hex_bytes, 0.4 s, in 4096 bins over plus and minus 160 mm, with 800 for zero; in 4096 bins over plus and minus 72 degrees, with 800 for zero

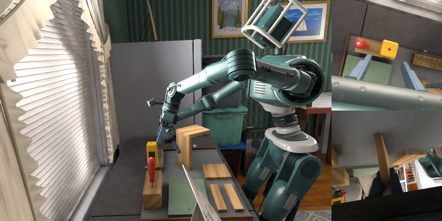R 58 516 1216, 42 59 -69, 86 0 52, 15. L -41 345 964, -37 93 0, -1 0 100, 68. Base. Camera 1351, -1 23 97, 100 4 0

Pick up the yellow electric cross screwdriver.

800800800800800800FFF7F280386F7F880881461A800800800
